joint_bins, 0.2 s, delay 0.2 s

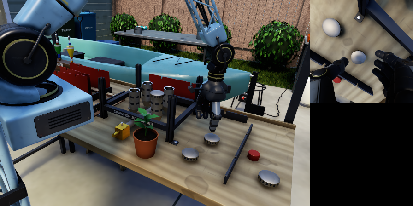R joints 9 42 -15 111 20 30 -87, 634 -219 103, 0 0 -100, 66 75 0, 75, tips 0 -50 176, 30 48 178, 0 48 178, -30 47 178. Torso joints 669. Base. Camera -97 -614 544, 65 63 -42, 71 -71 3

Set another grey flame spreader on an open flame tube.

130 131 129 127 131 126 127 126 128 128 128 128 128 128 128 128 128 128 128 128 128 128 128 128
